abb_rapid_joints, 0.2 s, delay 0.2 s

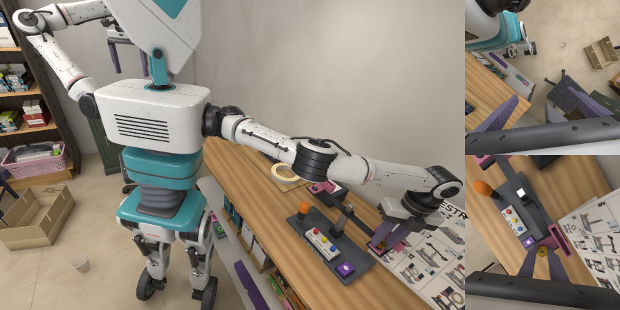R joints 81 133 -95 55 -75 85 -79, -99 -769 167, 4 4 -100, -1 -100 -4, 27. L joints -11 135 45 100 -40 104 -141, 339 282 472, 0 0 -100, 0 100 0, 128. Torso joints 399. Base. Camera -566 -356 720, 82 13 -56, 19 -98 6
T_ROB_R: MoveAbsJ [80.6,133.1,-95.3,54.9,-75.3,85.4,-78.6], vmax, fine, tool0;
T_ROB_R: g_MoveTo 27.0;
T_ROB_L: MoveAbsJ [-10.9,134.6,45.0,99.7,-40.3,103.9,-141.1], vmax, fine, tool0;
T_ROB_L: g_MoveTo 128.0;
Set_torso [398.7];
Set_base [0.0,0.0,0.0];

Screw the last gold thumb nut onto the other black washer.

T_ROB_R: MoveAbsJ [78.0,132.6,-96.9,54.5,-71.8,83.8,-30.1], vmax, fine, tool0;
T_ROB_R: g_MoveTo 22.8;
T_ROB_L: MoveAbsJ [-10.9,134.7,45.0,99.6,-40.3,103.9,-141.1], vmax, fine, tool0;
